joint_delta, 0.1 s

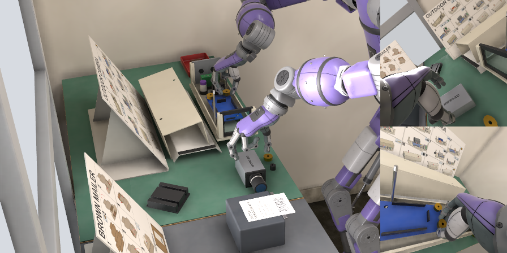R joints 84 43 -80 124 33 -107 107, 454 -154 38, 0 0 -100, 82 -57 0, 20, tips 15 29 124, 24 63 125, 6 64 125, -10 43 56. L joints 120 57 -120 121 41 -57 84, 488 195 42, 0 0 -100, -100 1 0, 70, tips 15 -4 125, 24 -89 126, 7 -90 125, -10 -41 66. Torso joints 462. Base. Camera 900 1457 959, -17 -83 -53, -97 23 -6

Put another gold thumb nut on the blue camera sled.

R502513499506502522473503t500498500i500502500m500502500r500500500 Lt500500500i500500500r500500500 B500500500
